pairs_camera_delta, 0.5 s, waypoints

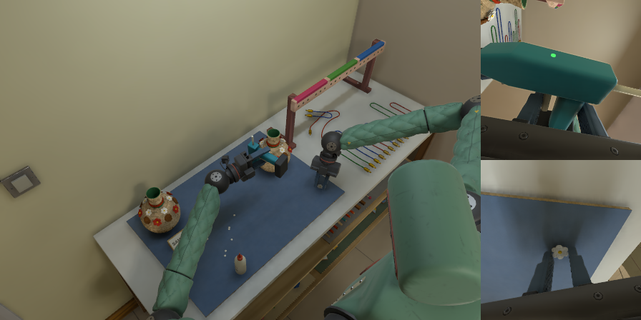R 337 107 1581, -13 85 51, 88 33 -33, 24. L 96 -20 1362, 86 -47 22, -10 -57 -81, 46. Base. Camera 2083, -4 -66 -75

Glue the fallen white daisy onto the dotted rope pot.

R: position x=+0 y=+6 z=+6 rotation rx=-0.1 ry=-0.1 rz=+0.0 grip=+7 | L: position x=+48 y=-50 z=+72 rotation rx=+5.7 ry=+2.1 rz=-2.2 grip=-1
